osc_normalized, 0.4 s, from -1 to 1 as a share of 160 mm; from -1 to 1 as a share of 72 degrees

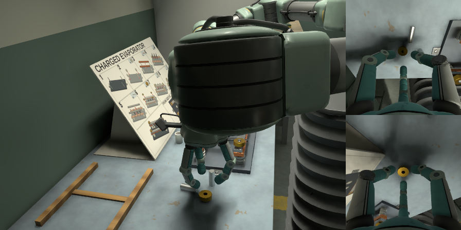R 509 -337 882, -1 0 -100, -97 -23 1, 40, tips 0 -28 146, 24 14 147, -24 14 147. L 398 206 910, 0 0 -100, 47 -88 0, 39, tips 0 27 146, 24 -14 147, -24 -13 146. Base. Camera 272 738 1289, 31 -87 -39, -95 -30 -8

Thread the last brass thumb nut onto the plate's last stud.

[-0.001, -0.002, -0.060, 0.000, 0.000, 0.000, 0.45, 0.000, 0.000, 0.000, 0.000, 0.000, 0.000, 0.000, 0.000, 0.000, 0.000, 0.000, 0.000, 0.000, 0.000, 0.000, 0.46, 0.000, 0.000, 0.000, 0.000, 0.000, 0.000, 0.000, 0.000, 0.000, 0.000, 0.000, 0.000]
